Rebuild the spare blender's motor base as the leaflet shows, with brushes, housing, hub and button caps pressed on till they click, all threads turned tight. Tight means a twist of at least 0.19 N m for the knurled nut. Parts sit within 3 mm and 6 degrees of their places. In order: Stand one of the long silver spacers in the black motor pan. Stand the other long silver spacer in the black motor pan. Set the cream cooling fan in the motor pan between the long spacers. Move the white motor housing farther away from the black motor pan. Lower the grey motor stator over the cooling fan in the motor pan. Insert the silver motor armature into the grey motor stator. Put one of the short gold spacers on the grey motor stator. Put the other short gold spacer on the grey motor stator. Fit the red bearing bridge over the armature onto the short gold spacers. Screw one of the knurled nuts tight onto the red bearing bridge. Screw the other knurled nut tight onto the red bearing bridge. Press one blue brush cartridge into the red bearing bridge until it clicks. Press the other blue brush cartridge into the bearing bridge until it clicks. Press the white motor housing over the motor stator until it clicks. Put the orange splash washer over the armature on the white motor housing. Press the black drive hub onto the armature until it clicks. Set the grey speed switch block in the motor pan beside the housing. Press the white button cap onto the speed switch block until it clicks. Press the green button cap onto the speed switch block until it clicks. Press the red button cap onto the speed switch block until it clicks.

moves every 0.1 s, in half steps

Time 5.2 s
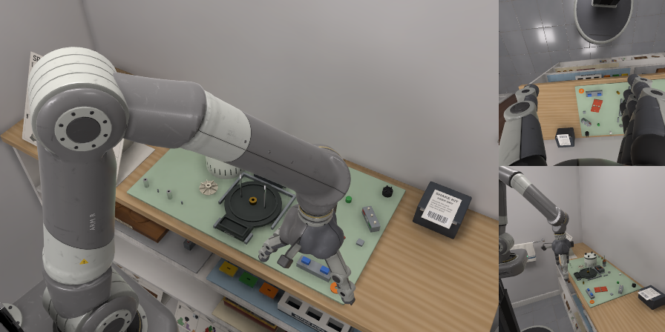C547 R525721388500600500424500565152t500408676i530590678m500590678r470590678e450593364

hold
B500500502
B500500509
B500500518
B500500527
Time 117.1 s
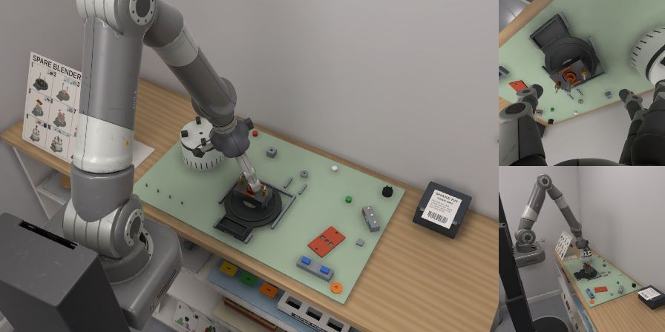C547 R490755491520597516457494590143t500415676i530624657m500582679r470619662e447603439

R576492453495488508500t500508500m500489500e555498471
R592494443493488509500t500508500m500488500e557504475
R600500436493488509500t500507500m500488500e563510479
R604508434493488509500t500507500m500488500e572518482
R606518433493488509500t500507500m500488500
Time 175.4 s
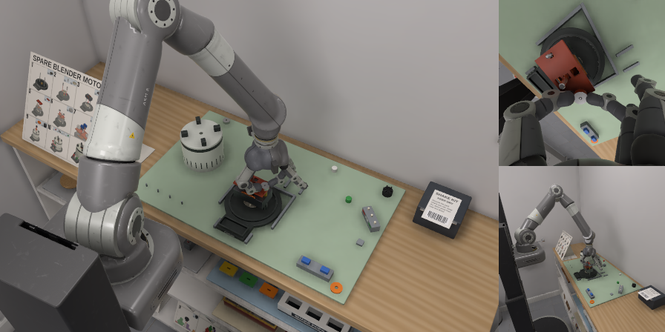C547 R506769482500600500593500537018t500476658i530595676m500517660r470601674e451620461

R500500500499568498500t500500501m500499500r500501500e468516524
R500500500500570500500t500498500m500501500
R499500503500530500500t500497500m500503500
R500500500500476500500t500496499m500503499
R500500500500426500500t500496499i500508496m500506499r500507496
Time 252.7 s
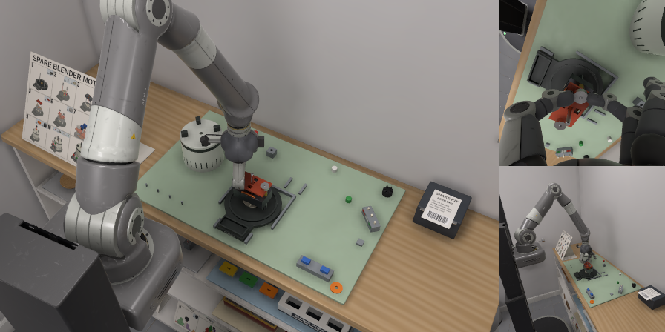C547 R489769493499600500517500599019t500476658i530610668m500518660r470609669e447617458

R500498500499610498500i500492505m500488494r500492505
R498498501499610498500i500492505r500493504e448518526
R498500501500610500500i500492504r500496502
R499498503500584500500i500493503
R499498503500540500500
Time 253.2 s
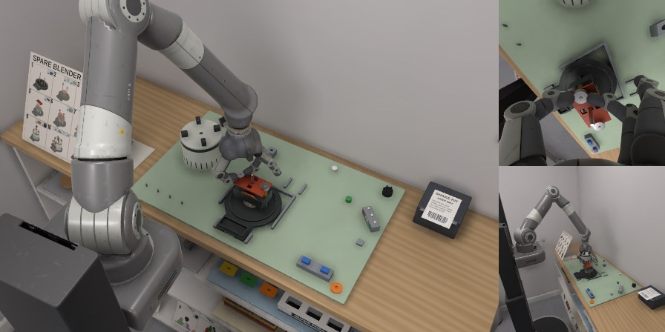C547 R489768493500600500591500541019t500476658i530598675m500518660r470599675e436621464

Ri500497502r500498501
hold
hold
R500500500500500500500
hold
hold
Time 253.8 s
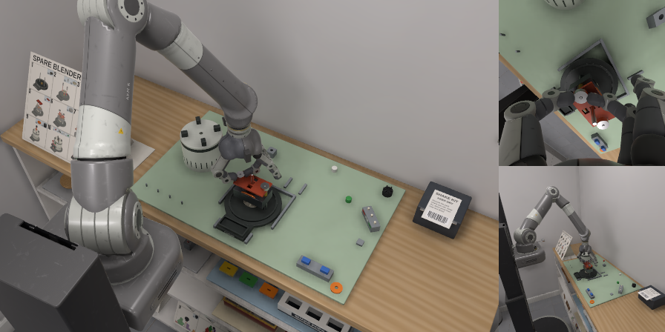C547 R489769493500600500593500537019t500476658i530595677m500518660r470598676e436621465

hold
R500500500
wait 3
R501500502500546500500t500506498m500491496
R499498503500584500500t500502499m500497499
R500498504499556498500t500499500m500501500
R501500504499504498500t500498500m500502500
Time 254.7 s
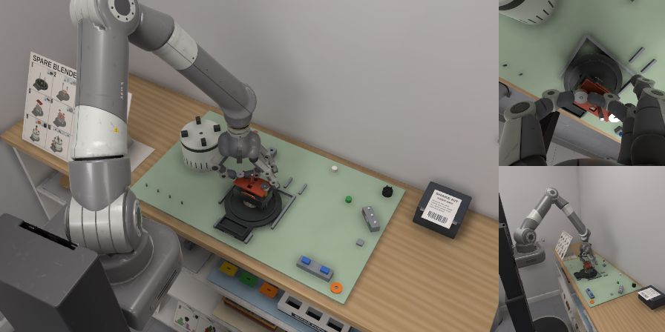C547 R489768493500600500600500500021t500476658i530595677m500520661r470598676e431624467

R501500502500450500500t500496499m500503499
R501500502500410500500t500496500m500503499
R500500500500396500500t500496500
R500500500500394500500t500499500i500511494m500503500r500510494e539484479
R498500501500394500500t500501500i500517491r500516490
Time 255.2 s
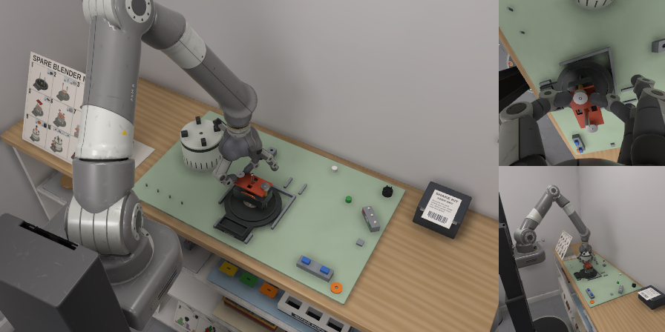C547 R489768493500600500572500569029t500471658i530597676m500523660r470599675e440619462

R498500501500394500500i500522486r500520487
R500500500500394500500i500518487r500516489
R500498500498394501500r500511491
R498498501498396501500i500509492r500506495
R497500499500402500500i500508493r500504496
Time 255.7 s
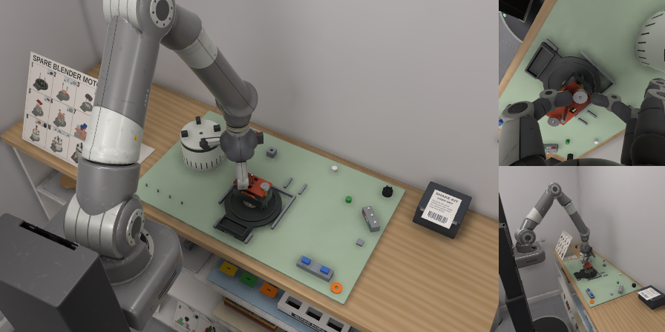C547 R488768494500600500478501598029t500472658i530619662m500525660r470622659e451616456

R499500498500440500500i500505496
Ri500505496r500501499
Ri500502498
hold
R500500500500500500500t500504500m500496500
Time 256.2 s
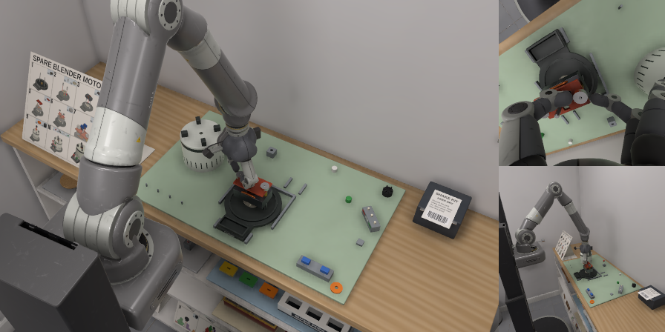C547 R488768493500600500453501588029t500472658i530623658m500525660r470625657e454615454

Rt500505500m500495500
Ri500502498
Rt500499500m500495500
Rm500495500
Rm500499500
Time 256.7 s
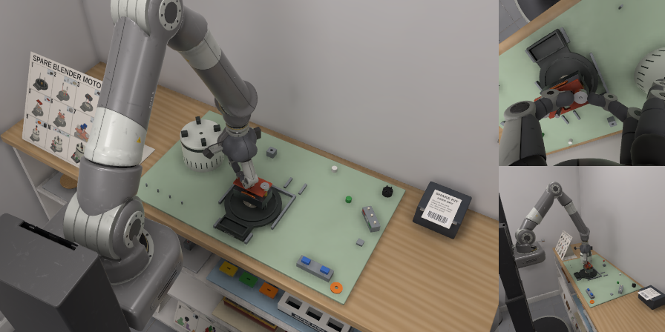C547 R488768493500600500453500588021t500475658i530622659m500519660r470625657e454615454

Rt500503499i500501499m500497498r500498502
Rt500507497i500498502m500492495r500493506
R502500499501508502500t500509496i500494505m500488494r500493506
R502500499500546500500i500492506r500492506e481504511
R502500499500588500500t500508497i500492506m500488495r500492506
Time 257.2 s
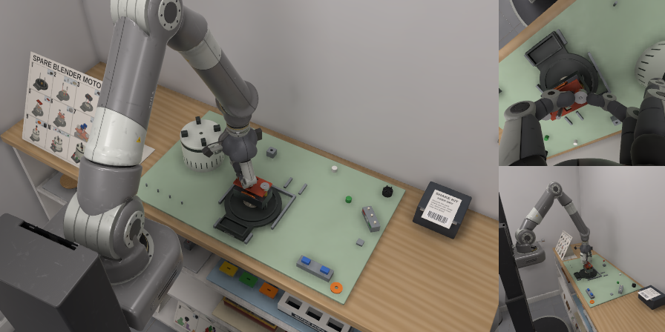C547 R489768493500600500467500594018t500477657i530615665m500517659r470617663e452616455

R500500500500606500500i500494504r500492506
R500500500500610500500t500508497i500498501r500492505
R500500500500608500500m500488494r500492505e454514525
R500500500500608500500i500502498r500492505
R500500500499608498500r500492505
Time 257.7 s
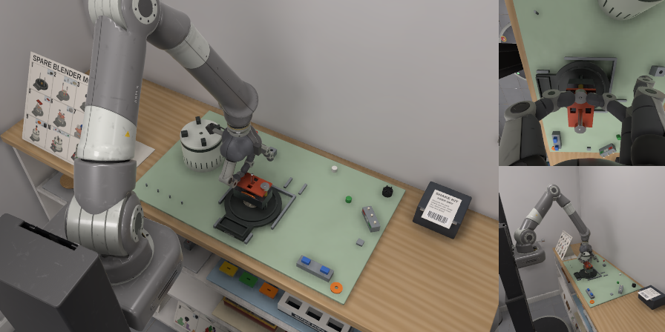C547 R489768493500600500565500576017t500477657i530603673m500517659r470605671e441619461

R500500500499600498500r500493504
R501500502500562500500
hold
hold
Rr500498501
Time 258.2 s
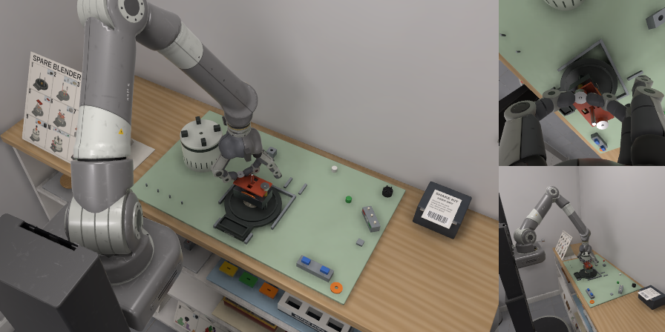C547 R489768493499600500593501537017t500477657i530602674m500517659r470599675e436621464

R499500503499506498500t500506498i500505497m500491496
R500500500500546500500t500502499i500502499m500497498r500499500
R500500500500578500500t500499500i500501500m500501500r500501499
R499502503500552500500t500498500m500502500e472516517
R499502503500502500500t500497500m500503500
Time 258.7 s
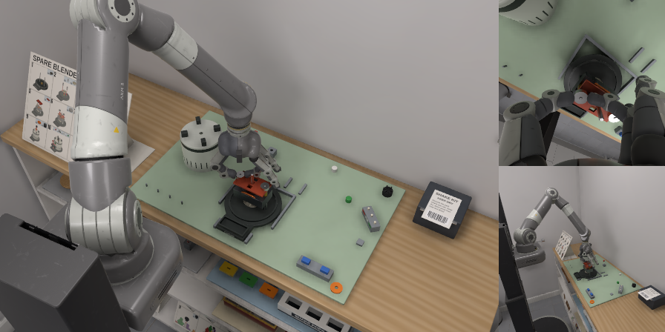C547 R489768493500600500600500501020t500476658i530603674m500519660r470598675e430624467

R500500500500450500500t500495500i500498501m500503499r500501500
R502500499500412500500i500511493m500506500r500512493
R502500499500396500500t500499500i500514491m500504500r500518489
R500500500500392500500i500512492
R499498503500394500500i500507495r500514489
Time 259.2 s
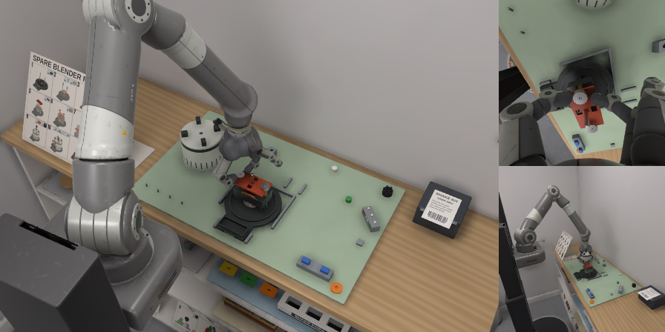C547 R489769493500600500572500569030t500472657i530613667m500525660r470614666e440619462

R498498501500394500500i500505496r500509492
R500500500500394500500i500505496r500507494e535488481
R500500500500394500500i500505496r500504497
R498500501500394500500i500505496
R499500498500404500500i500505495
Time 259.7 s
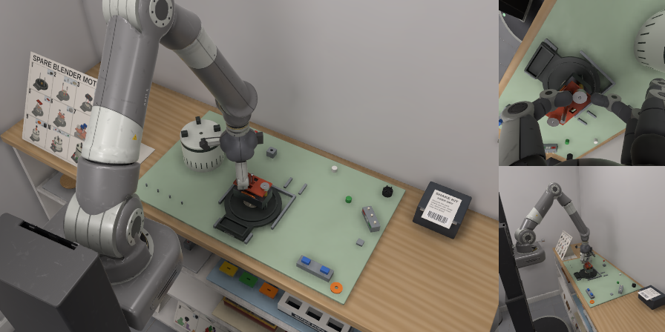C547 R488768494500600500478500597029t500472657i530620661m500525660r470624657e451616456

R499500498500442500500i500505495
R500500500500480500500
Ri500503497
hold
Rt500504500i500505495m500496500
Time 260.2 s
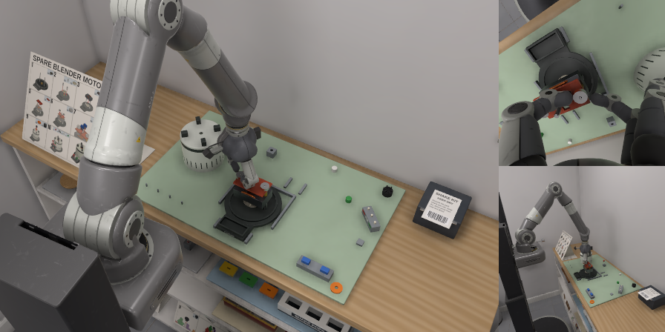C547 R488768494500600500453500588029t500472657i530619662m500525660r470624657e454616454

Rt500505500m500495500
hold
Rt500499500m500495500
Rm500495500
Rt500502499i500505496m500496498r500499501
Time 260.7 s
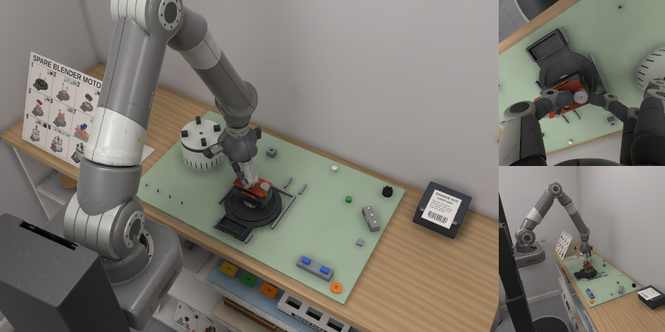C547 R489768494500600500453500588022t500474658i530619662m500519660r470624657e454615454

Rt500506497i500501499m500493495r500494505
Rt500509496i500496503m500489494r500493506
R500500500500508500500i500493506r500492506
R500498500500546500500t500509497i500494505m500488495r500492506
R500498500500588500500i500496503r500492506
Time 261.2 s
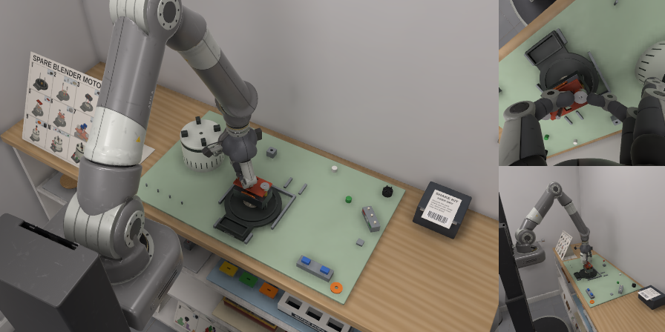C547 R489768493500600500467500594019t500476657i530613667m500518659r470615665e452616455

R500500500500606500500i500496503r500492505e458510524
R500500500500610500500m500487494r500492505
R499500503500610500500i500498501r500492505
R499500503500608500500r500492505
R501500502500608500500r500492504
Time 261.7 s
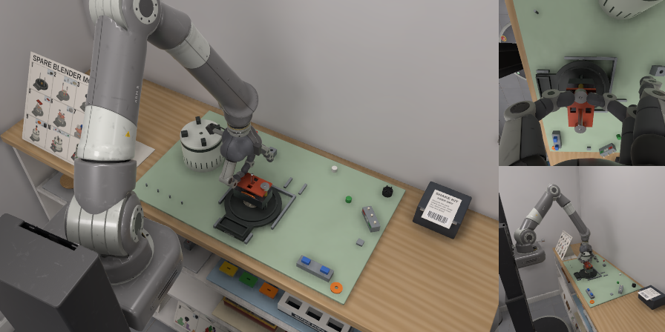C547 R489768493500600500564501577019t500476658i530608670m500518660r470603672e441619461

R499500503500602500500i500497502e454518525
R499500503501562497500i500496503
R499500503501520497500i500496502r500496501
R500500504500502500500i500500499
R500500504i500503498r500498501
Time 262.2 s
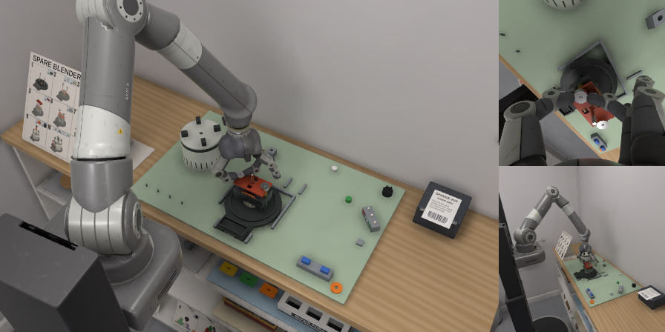C547 R489768493500600500593500537019t500476658i530601674m500518660r470595676e435621465

hold
R500500500500500500500
hold
R499500503
hold
R500500500500500500500
hold
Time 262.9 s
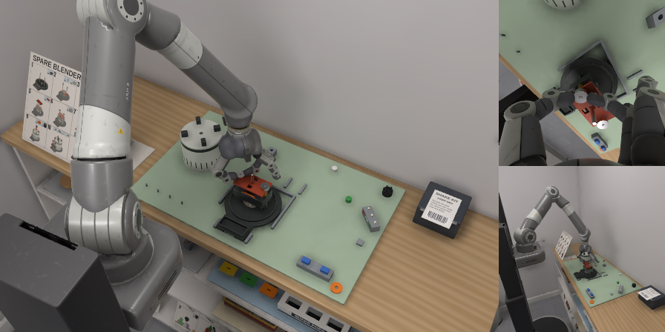C547 R489768493500600500593500536019t500476658i530606672m500518660r470595676e435621465

hold
hold
R500500500500506500500m500488494
R499500503500544500500t500504498i500501499m500494497
R500500504499578498500t500499500i500501500m500499500
R500500504499554498500t500498500m500501500
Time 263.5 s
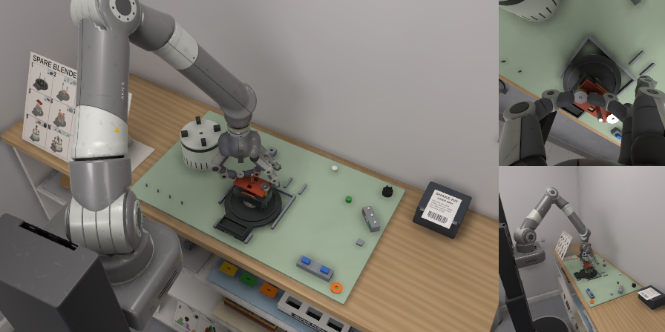C547 R489768493500600500600500501021t500475658i530605672m500519660r470596676e431623467

R500500504500504500500t500497500m500503500
R501502502500450500500t500496500i500501500m500503499
R500502500500410500500t500496500i500498501m500503499
R500500500500396500500i500499501
R500498500500394500500t500500501i500507495m500503500r500512494e539482477
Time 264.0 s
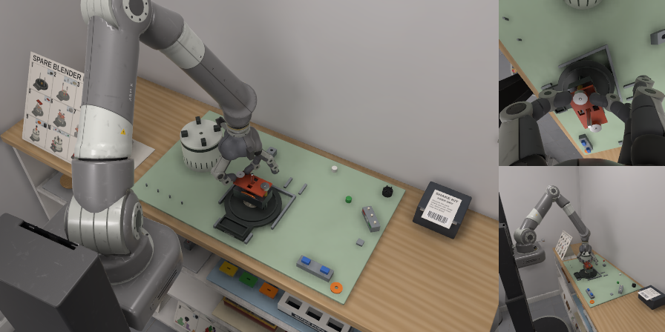C547 R489769494500600500579500562029t500471657i530602674m500523660r470595676e438620463

R500498500500394500500t500501500i500516489r500519489
R498500501500394500500i500512492r500519488
R500500500500394500500t500501500i500514489r500516489
R500500500498394501500i500509492r500512491
R498500501498394501500r500508493
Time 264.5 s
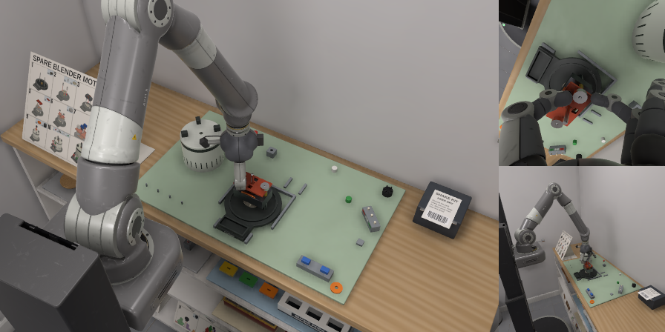C547 R489768494500600500488500599030t500472658i530621661m500525660r470621660e449617457

R497500499500402500500i500504496r500505496
R499498498500440500500i500503497
Ri500503497
hold
Ri500506494
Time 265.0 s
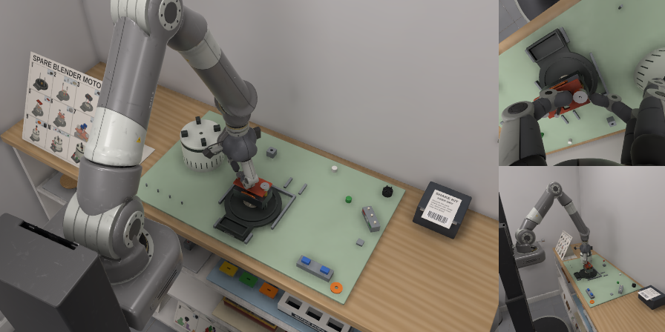C547 R488768494500600500453501588030t500472658i530618663m500525660r470625657e454615454

Rt500504500m500496500
Rt500505500m500495500
Rt500505500
Rt500499500m500495500
Rm500495500
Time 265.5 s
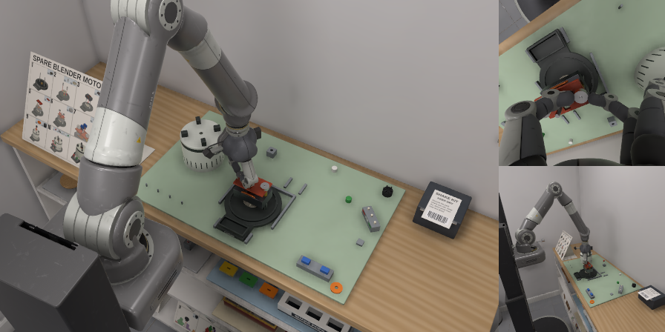C547 R489768493500600500453500588021t500475658i530619662m500519660r470625657e454615454

Rm500495500
Rt500502499i500505495m500498499
Rt500506497i500502498m500494496r500496503
Rt500509496i500498501m500490494r500492507
Ri500495504m500489494r500492506
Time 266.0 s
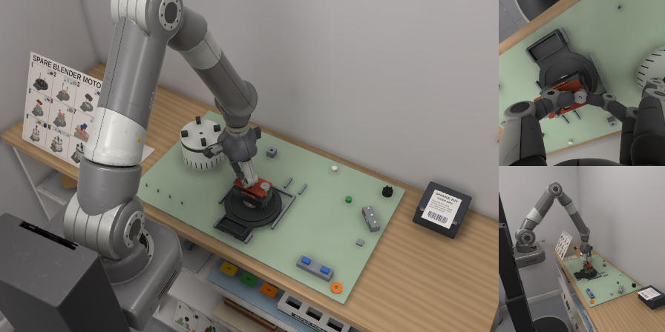C547 R488768494500600500453501588018t500476657i530616664m500517659r470621660e454616454

R500500500500508500500t500509497i500495504m500488494r500492506e495502504
R500500500500546500500i500497502r500492506e481504511
R501500502500588500500i500497502r500492505
R501500502500606500500r500492505
R501500502502608499500i500497502r500492505e458510524
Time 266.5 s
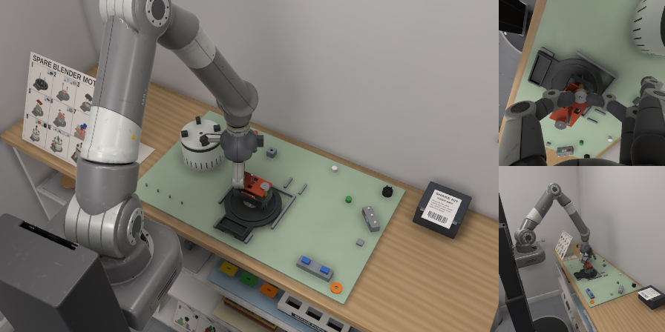C547 R489768493500600499507501600017t500477657i530609669m500517659r470608669e448617457

R501502502502608499500r500492505
R500500500500610500500m500488494r500492505
R501500502500610500500
R501502502500600500500
R499500503500562500500
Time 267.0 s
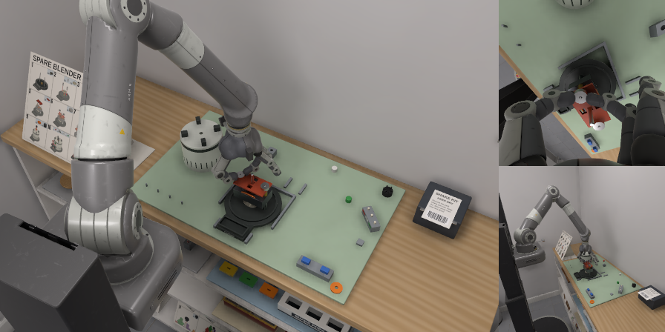C547 R489768493500600500591500541017t500477657i530607671m500517659r470599675e437621464

Ri500499501r500500499
hold
Ri500500499r500500499
R500500500500500500500i500501499r500497501
hold
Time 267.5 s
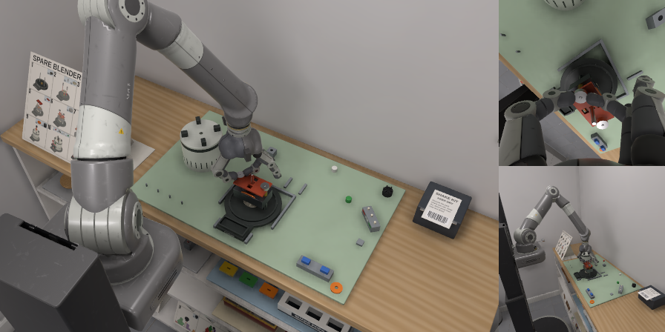C547 R489768493500600500593500537017t500477657i530603673m500517659r470597675e436621464

hold
hold
R499500503499544498500t500507497m500489495
R499502503499584498500t500503499i500502499m500495498
R500502504500556500500t500499500i500501500m500501500
R500500504500504500500t500498500m500502500
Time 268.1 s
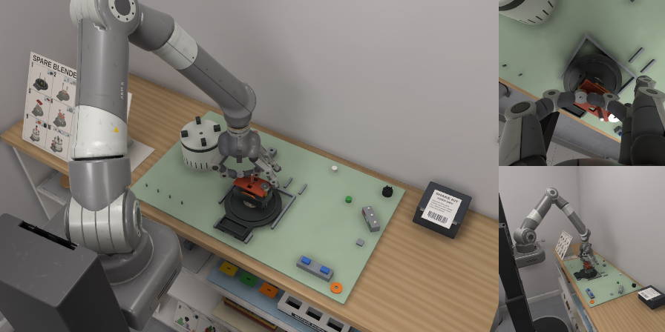C547 R489768493500600500600500500019t500477657i530604673m500519660r470596676e431624467

R501500502500450500500t500496500m500502500
R501502502500410500500t500496500i500499501m500503499
R501502502500396500500t500495501i500509494m500506500r500512494
R500500500500394500500i500513491r500520489e539482477
R500498500500394500500i500514489r500520488
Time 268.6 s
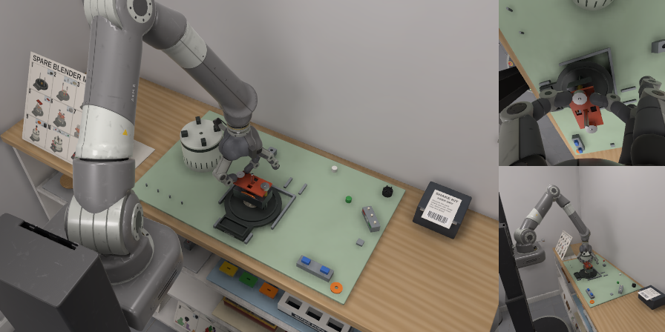C547 R489769494500600500572500569030t500471658i530610669m500524660r470606671e440619462

R498498501500394500500t500501500i500513490m500501500r500516489
R500500500500394500500i500509492r500511491
R499500498500396500500i500506495
R497500499500396500500i500502498r500503497
R498500501498402501500i500505496r500505496e531496485
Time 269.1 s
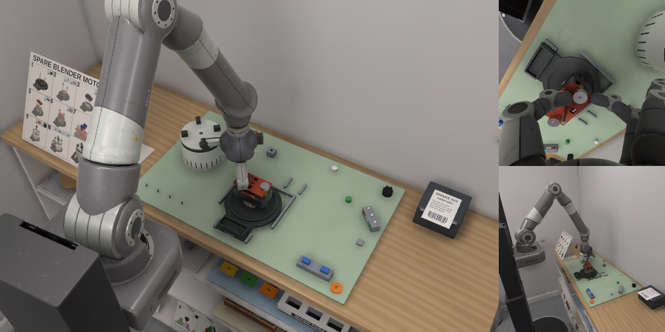C547 R489769494500600500488500599030t500472658i530621661m500525660r470621661e452616455

R500498500498440501500r500503497
R500500500i500503497r500504497
hold
R500500500r500501499
R500500500500500500500t500504500m500496500
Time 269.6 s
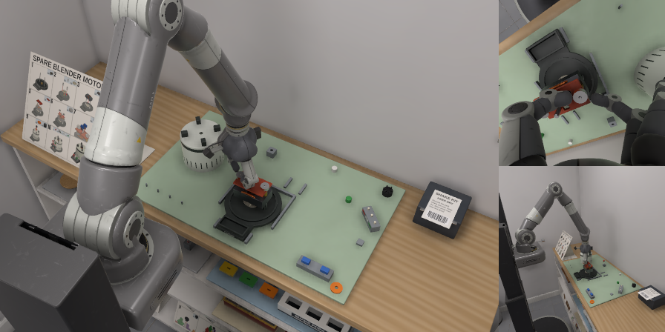C547 R488768494500600499453501588030t500472658i530625657m500525660r470624657e454616454

Rt500505500m500495500
hold
Rt500499500m500495500
Rm500495500
Rt500499499m500499500
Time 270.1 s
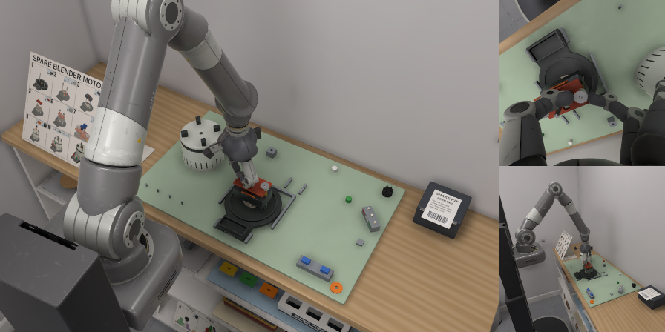C547 R488768494500600500453501588022t500474658i530625657m500519660r470622659e454616454

Rt500504498i500497502m500497498r500501499
Rt500508497i500493506m500492496r500498502
R500500500500508500500t500510496i500493506m500488494r500494505
R500500500500546500500i500492506m500489494r500492506
R500500500502588499500t500509496i500492506m500488494r500492506
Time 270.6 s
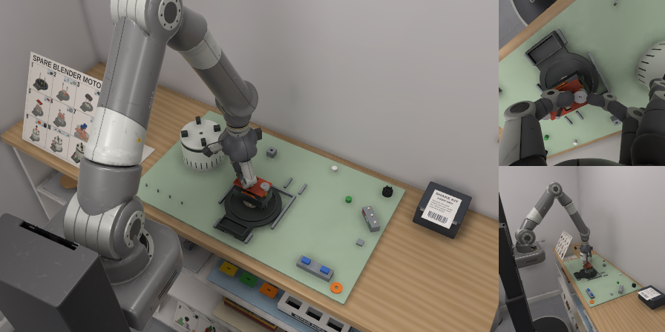C547 R489769494500600499467501594019t500476657i530617663m500518659r470615665e453616455

R500498500502606499500i500492506r500494504e459508522
R501498502500610500500i500492505r500498501
R499500503500610500500i500492505
R499500503500610500500i500492505m500488494r500502498
R499500503500608500500i500492505
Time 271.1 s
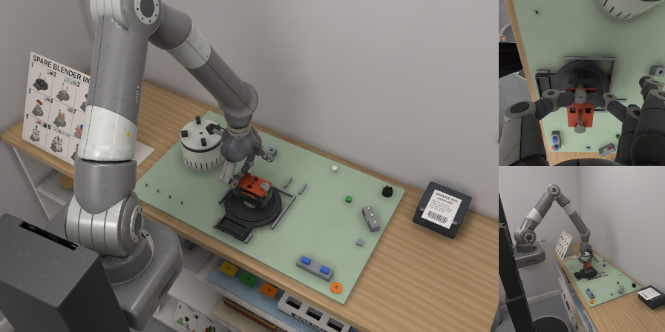C547 R489768493500600500564500577019t500476657i530605671m500518659r470603673e442619461

R499500503500602500500i500492504
R499500503500564500500
Ri500496502
Rt500508497i500497501
hold
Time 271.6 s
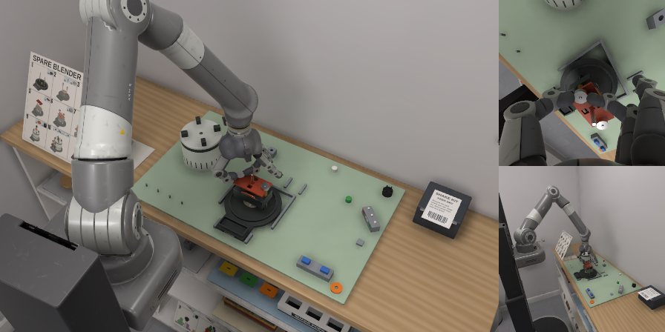C547 R489769493499600500593501537019t500476657i530596676m500518659r470602674e437621464

R500500500500500500500
hold
hold
hold
R500500500
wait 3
R500500500500508500500r500506497
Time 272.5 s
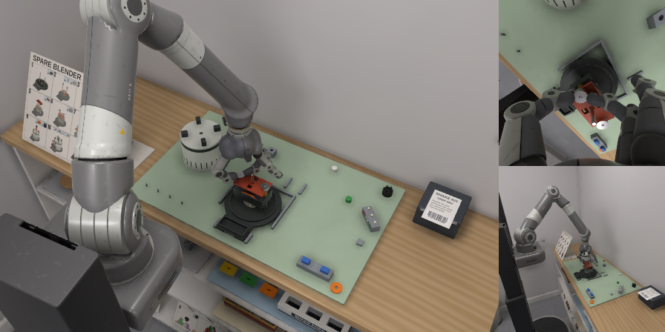C547 R489768493499600500593501537018t500476657i530595676m500518659r470602674e437621464

R499500503499546498500t500504499m500494498r500503498
R500500504499578498500t500499500m500499500r500499500
R500500504499552498500t500498500m500501500r500496503
R500500504500504500500t500497499m500502499r500499501
R501500504500452500500t500496499m500503499
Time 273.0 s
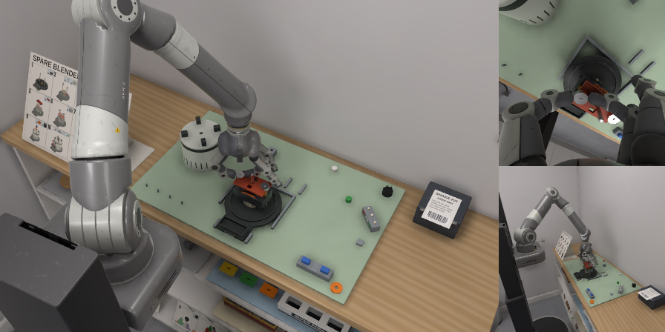C547 R489768493500600500600500503023t500474658i530595676m500520660r470602674e432623466

R500500500500412500500t500497500i500504498m500505500r500501499
R500500500500396500500i500507497m500504500r500504497
R500500500500394500500t500500501i500515492r500508495
R500500500500394500500i500516490m500501500r500517489e539486479
R498498501500394500500t500501500i500516489r500514490
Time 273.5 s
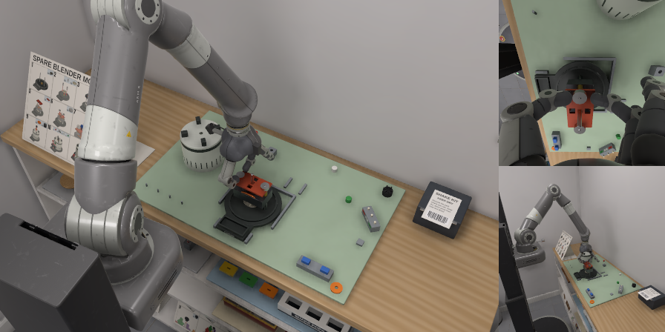C547 R489769494501600500548500588030t500472658i530611667m500524660r470611668e443618460

R498498501500394500500i500513491r500514489
R500500500498394501500r500510492
R499500498498394501500i500506495r500508493
R500500500501402502500i500504497
R500500500501442502500
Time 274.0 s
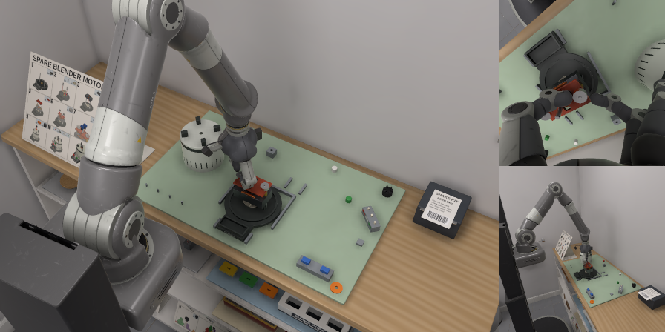C547 R489768494500600500456500590029t500472658i530624658m500525660r470621660e454615454

R500500500500482500500r500503497
R498500501r500503497
hold
hold
Rr500503497
